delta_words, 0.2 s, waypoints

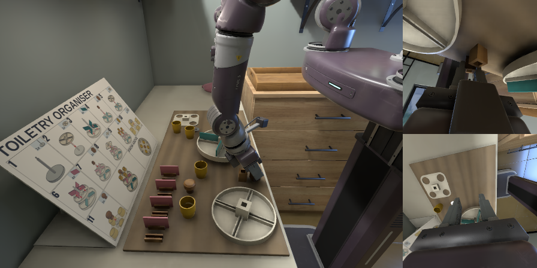R 82 240 834, 0 100 0, 100 0 -4, 42. L 152 410 449, 48 87 15, -30 0 96, 23. Base. Camera 449, -1 52 85, 100 2 0

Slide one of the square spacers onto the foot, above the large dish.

R right 0 L up 8 tipaway 0 close 23 B500500500
